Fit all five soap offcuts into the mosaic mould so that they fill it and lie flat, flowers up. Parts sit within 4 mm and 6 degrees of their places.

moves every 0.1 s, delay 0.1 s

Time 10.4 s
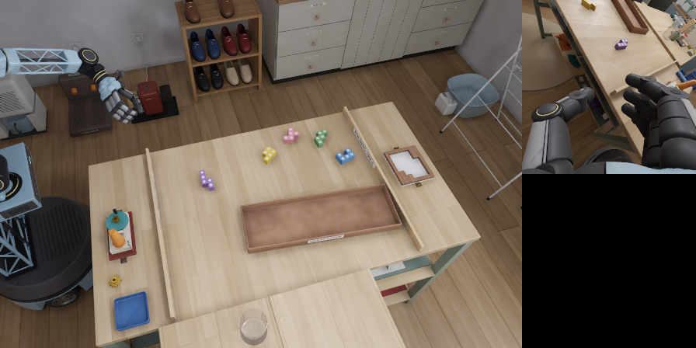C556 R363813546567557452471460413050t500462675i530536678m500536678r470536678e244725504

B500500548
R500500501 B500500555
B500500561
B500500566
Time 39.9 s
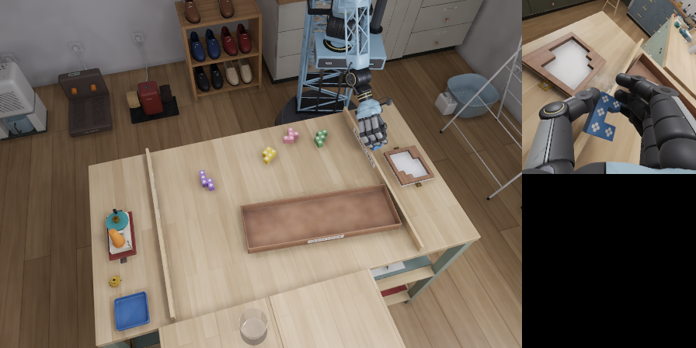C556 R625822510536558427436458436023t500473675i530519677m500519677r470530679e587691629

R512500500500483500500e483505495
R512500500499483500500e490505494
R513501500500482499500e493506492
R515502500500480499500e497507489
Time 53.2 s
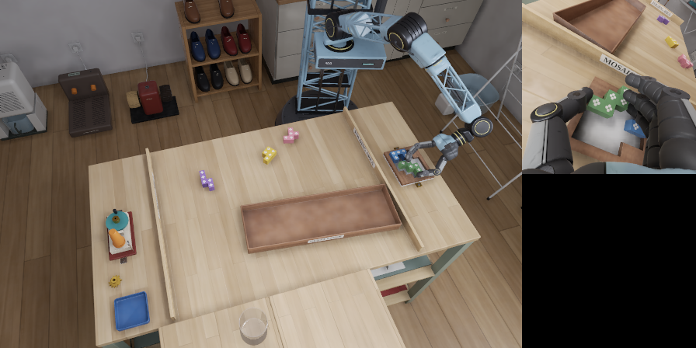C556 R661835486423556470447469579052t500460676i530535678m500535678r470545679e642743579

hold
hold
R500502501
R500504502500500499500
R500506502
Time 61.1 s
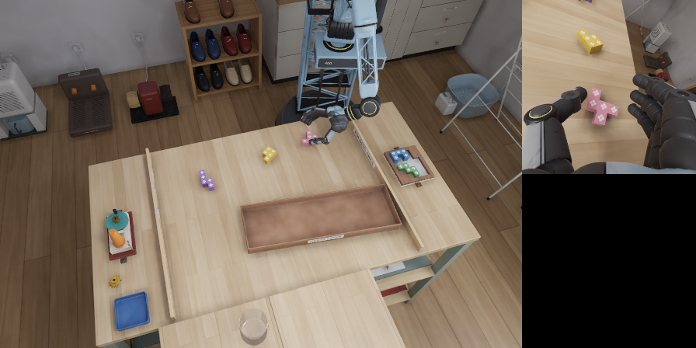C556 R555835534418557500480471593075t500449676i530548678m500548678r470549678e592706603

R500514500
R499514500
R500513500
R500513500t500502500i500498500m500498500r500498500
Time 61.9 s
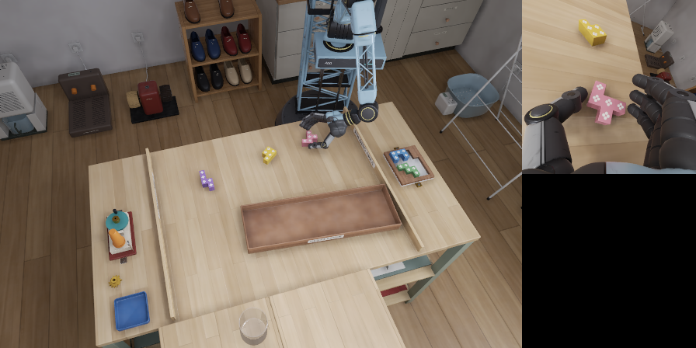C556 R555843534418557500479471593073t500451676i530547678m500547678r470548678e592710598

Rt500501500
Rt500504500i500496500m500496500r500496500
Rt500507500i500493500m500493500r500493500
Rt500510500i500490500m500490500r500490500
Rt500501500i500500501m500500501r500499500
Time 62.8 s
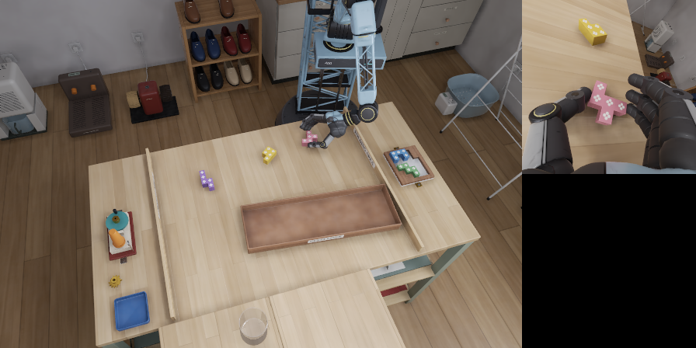C556 R555843534418557500479471593059t500458676i530540678m500540678r470543678e592711598

Rr500491499
Rt500508499i500497500m500497500
Rr500490499
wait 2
R502490500500499500500
R506479498500497500500
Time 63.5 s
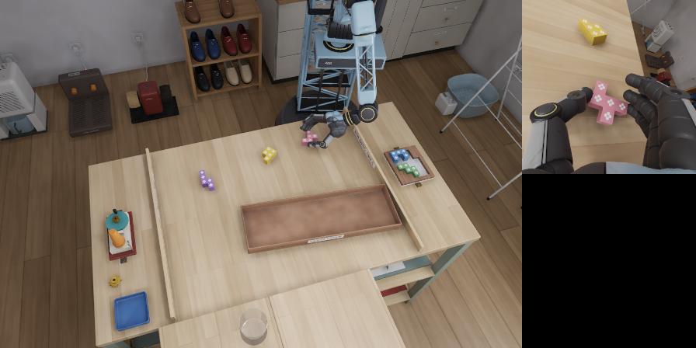C556 R555843534418557499479471593052t500460675i530536677m500536677r470544678e592711598

R518474495500491500500
R531478491500485500500
R544481487500478500500
R552483485500474500500
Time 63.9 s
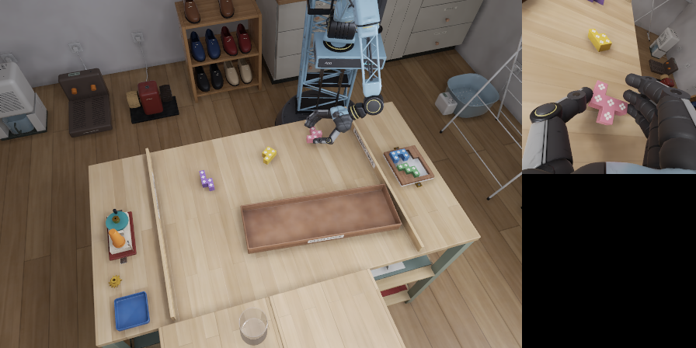C556 R562834532419557490468471590052t500460675i530536677m500536677r470544678e595705605

R557486484500470500500
R560489482500469500500
R560491482500468500500
R559493482501468500500
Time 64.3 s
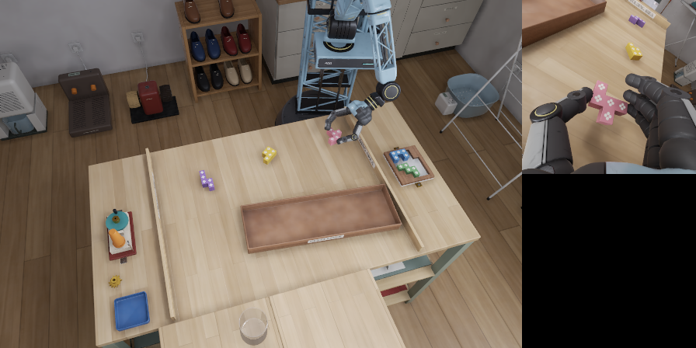C556 R584828525428557460437470571052t500460675i530536677m500536677r470544678e601698614

R559495482501468500500
R559496481500468500500
R559497481500468500500e498493512
R559499480500468499500
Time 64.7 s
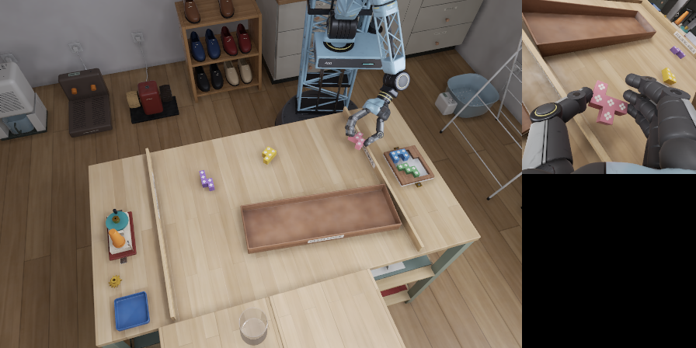C556 R608825517451557434413469538052t500460675i530535677m500536677r470544678e604695620

R558501480500468499500
R558503480500468499500
R556505480500468500500
R553507481500470500500
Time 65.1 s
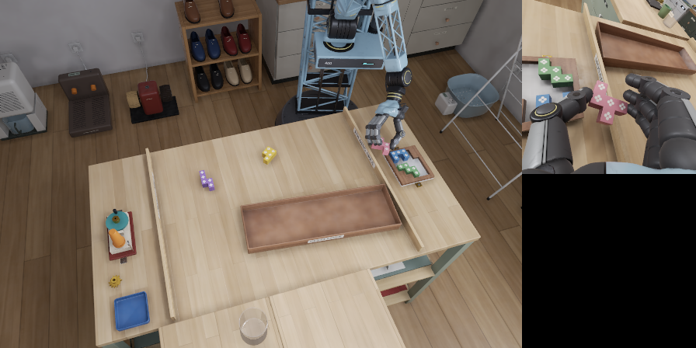C556 R633825508483557420405469498052t500460675i530535677m500535677r470544678e603695620

R545510483500474499500
R536512486500479499500
R523513490500486499500
R514513493500491499500
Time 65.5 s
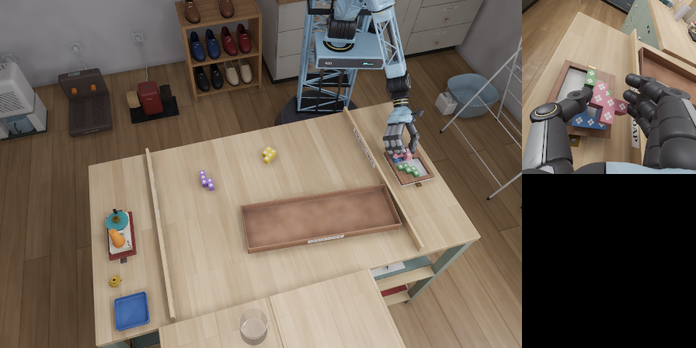C556 R652828502511558419412468465052t500460675i530535677m500535677r470544678e599699613

R506509497
hold
hold
hold
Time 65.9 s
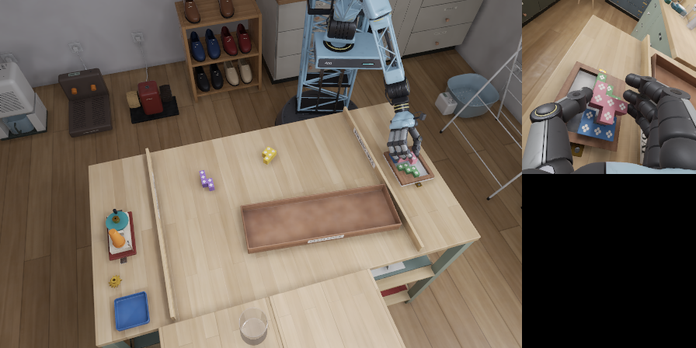C556 R656831500518558420415468458052t500460675i530535677m500535677r470544678e596702608

hold
hold
R500501500
R500503500
R500506500
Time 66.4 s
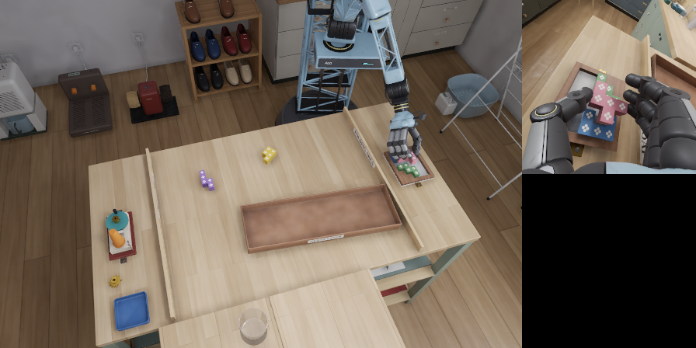C556 R656831500518558420415469458052t500460675i530535677m500535677r470544678e596702608

R500507501500499500500
R500507501e497502499
R500507500e497502499
R500507500e499501499
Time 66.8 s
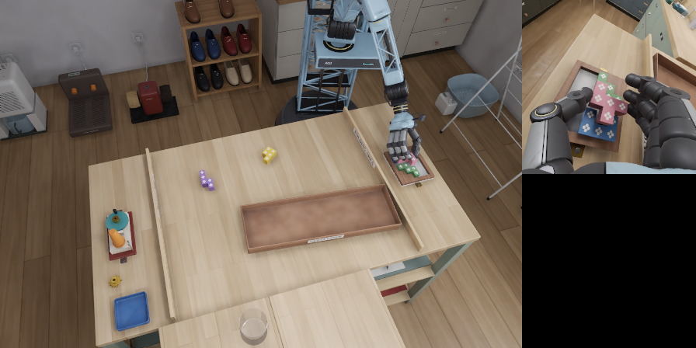C556 R656833500519558420415469457052t500460675i530535677m500535677r470544678e595703607

R500507500501501500500e501500499
R500507501
R500507500500501500500r500488498
R500507500
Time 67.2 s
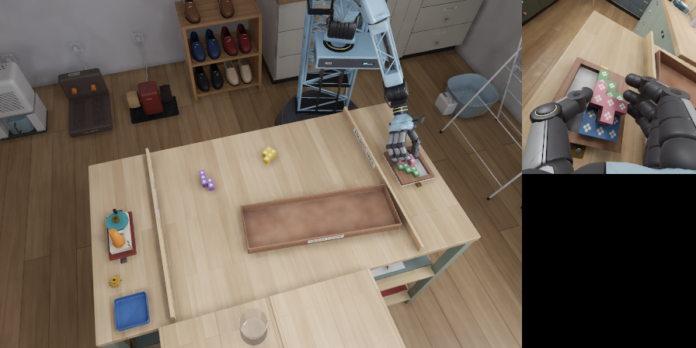C556 R656836500518558421415469458052t500460675i530535677m500535677r470544678e595705605

R500507500500501500500
R500507500
R499507500
R499507500500501500500
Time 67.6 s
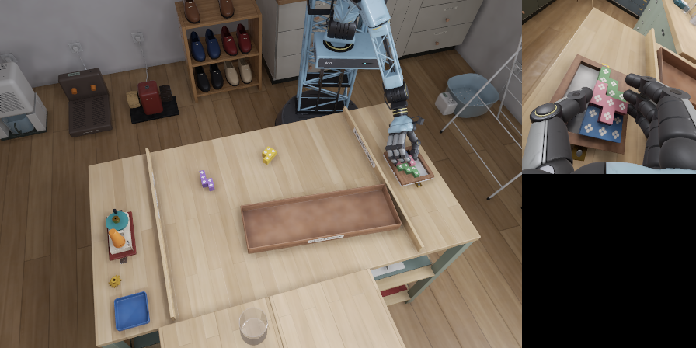C556 R656838500517558421414469459052t500460675i530535677m500535677r470544678e595706603

R498507500
R499507500
R499506500
hold
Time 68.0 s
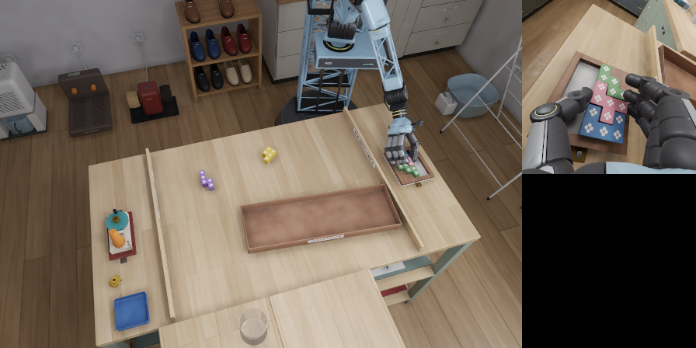C556 R656841500517558420414469459052t500460675i530535677m500535677r470544678e595708601

R500501500
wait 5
Rt500506499r500489498
Rt500503500r500495500
Rt500499500r500500501
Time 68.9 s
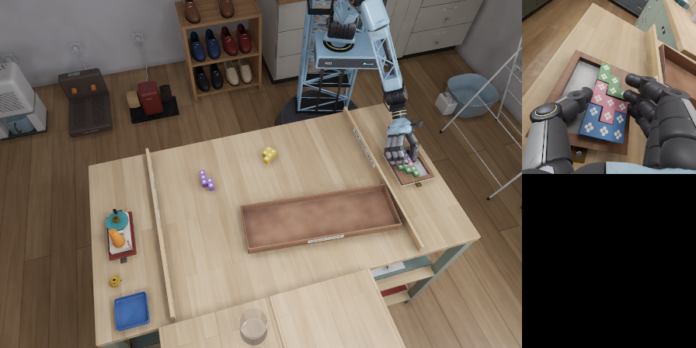C556 R656841500517558420414469459052t500460675i530535677m500535677r470544678e595708600

Ri500501500m500501500r500501500
Rt500499500
Rt500499500i500502500m500502500r500500499
Rt500498500i500503500m500503500r500501500
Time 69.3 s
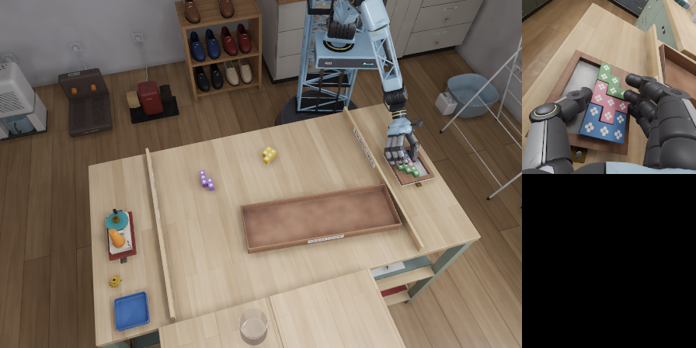C556 R656841500517558420414469459054t500459676i530536677m500536677r470546679e595708600

Rt500494500i500507500m500507500r500505500
Rt500494500i500508500m500508500r500506500
Rr500503499
Rr500500499
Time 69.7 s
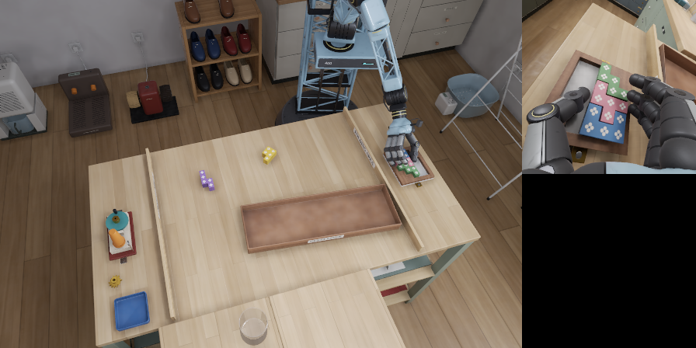C556 R656841500517558420414469459066t500454676i530543677m500543677r470550678e595708600

R500494500i500502501m500502501r500498500
R499482500r500497500
R487473499500503500500r500497500
R468470497500506500500r500497500
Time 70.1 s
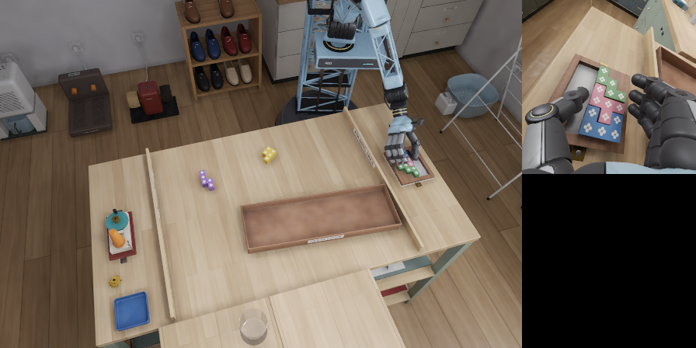C556 R656837500517558420414469459070t500452676i530546678m500546678r470548678e595706603

R451474495500509500500
R441479494500511499500
R438486493500513499500t500496500i500504500m500504500r500503500
R436489492500513499500t500492500i500507500m500507500r500507500
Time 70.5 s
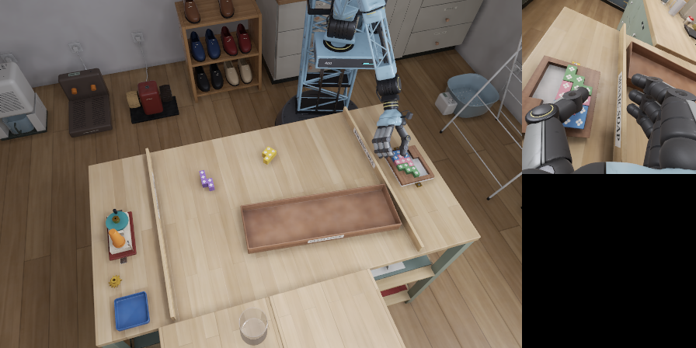C556 R636826498507558419409470471070t500452676i530546678m500546678r470546678e593698614

R436490492499513500500t500489500i500510500m500510500r500510500
R435491493499513500500t500488500i500511500m500511500r500511500
R436494493500513500500t500490500i500510500m500510500r500510500
R435495492500513500500t500493500
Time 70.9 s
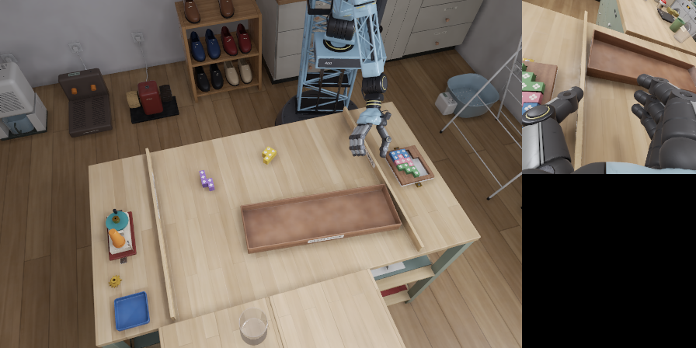C556 R610822495493557418405471488093t500441676i530557679m500557679r470557678e588695620

R435495492500513500500
R435496493500513499500
R436497493500513499500e489500503
R435498493499513500500
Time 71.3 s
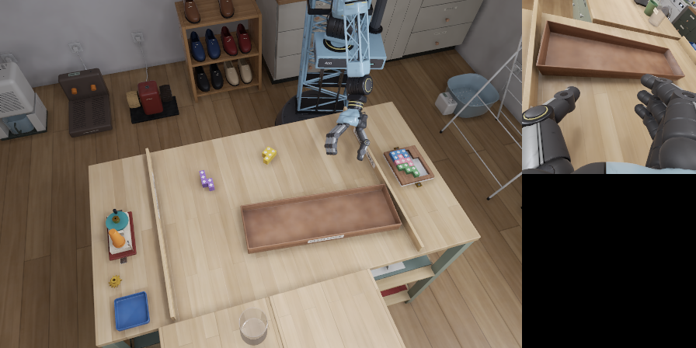C556 R584820492480558421404472504102t500436676i530562678m500562678r470562678e585695622

R435499492499513500500
R435499493499513500500
R435499492500513500500
R435501492500513500500
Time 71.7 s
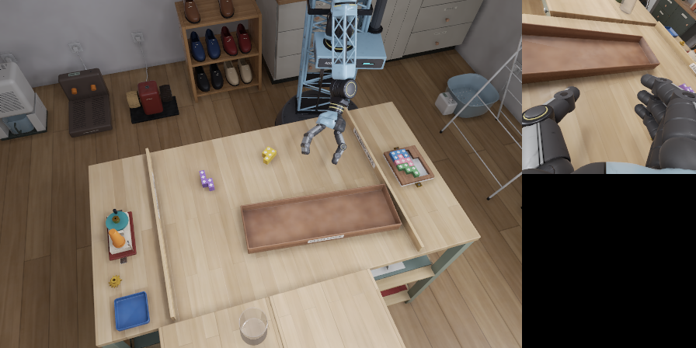C556 R557819489466557425406473521102t500436676i530562678m500562678r470562678e579697621

R435502492500513499500
R435502493499513499500
R435502493499513500500
R436503493499513500500
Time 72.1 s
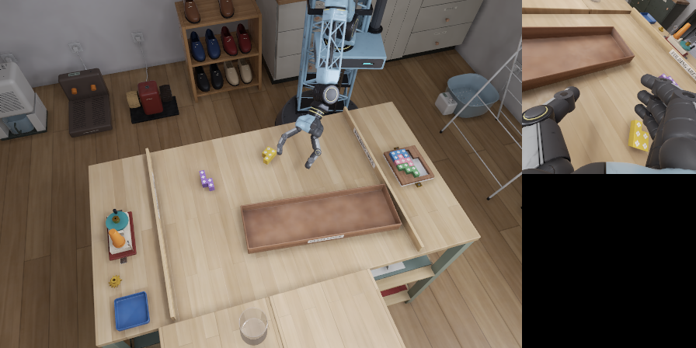C556 R531819486455558432411474537102t500436676i530562678m500562678r470562678e575700616

R436503492500513500500e489514484
R435504492500513500500
R435505492499513500500
R436506492499513500500
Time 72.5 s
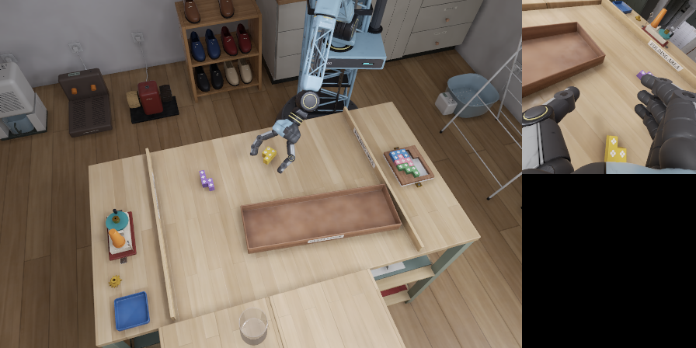C556 R505820483444558441419475552102t500436676i530562678m500562678r470562678e570706609

R436507493499513500500
R436508492499513500500
R436509492499513500500
R435510492499513500500
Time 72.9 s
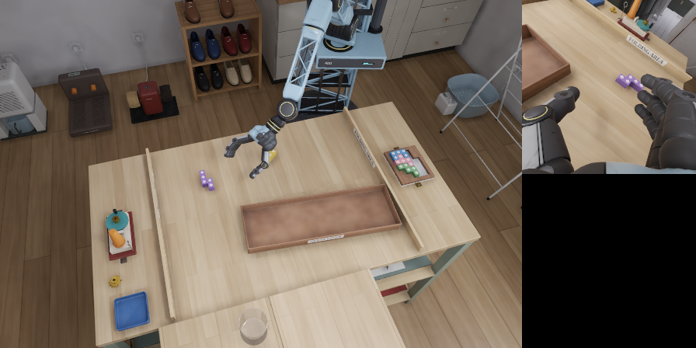C556 R479822480435558451429476566102t500436676i530562678m500562678r470562678e564716601

R436513493499512500500e476535479
R438516493499512501500e481538476
R446517492499511501500e486538476
R457518493499509501500e488535479
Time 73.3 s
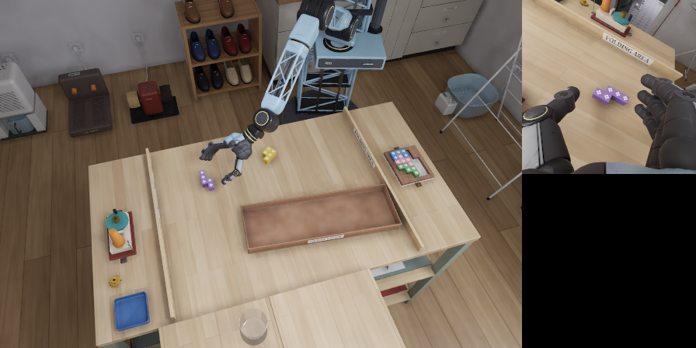C556 R453827478428558462441477578102t500436676i530562678m500562678r470562678e554730592

R471517496500506500500e493527484
R483516497500503501500e496519490
R492511498e498510494
R497508500
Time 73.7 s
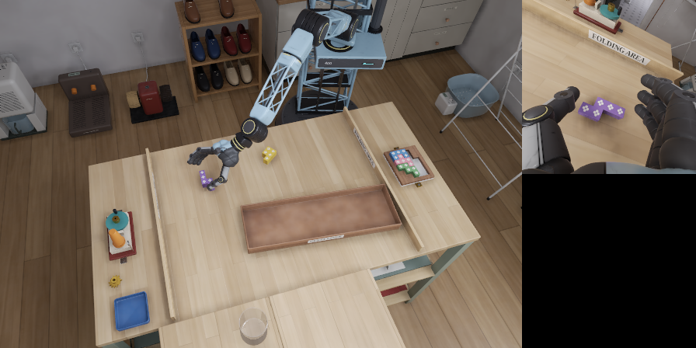C556 R442834476425558468447477582102t500436676i530562678m500562678r470562678e549742585

R500502500
hold
hold
hold
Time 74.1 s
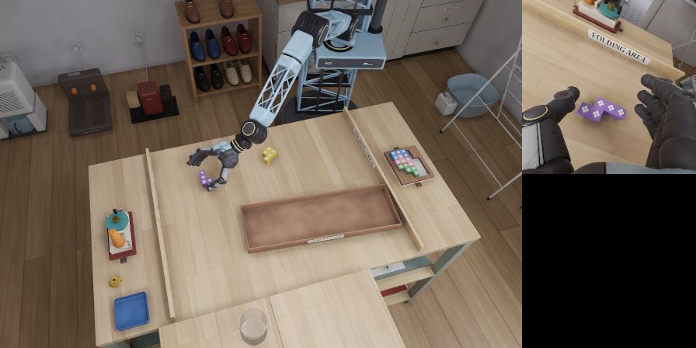C556 R441835476425557468447477582102t500436676i530562678m500562678r470562678e549743584

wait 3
R504505502
R506510503500501500500
R505513502
R501512501
R500512501
